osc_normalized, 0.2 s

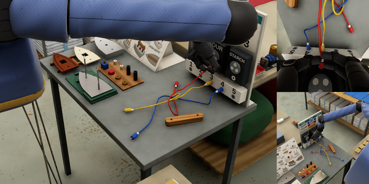R 868 -32 948, 37 5 -93, -14 99 0, 0, tips 0 -15 160, 15 3 159, -15 13 160. Camera -25 -1113 1827, 38 72 -59, 89 -46 0

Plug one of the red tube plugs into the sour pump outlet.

[0.014, 0.001, -0.004, 0.000, 0.000, 0.000, 1.00, 0.000, 0.000, 0.000, 0.000, 0.000, 0.000, 0.000, 0.000, 0.000]
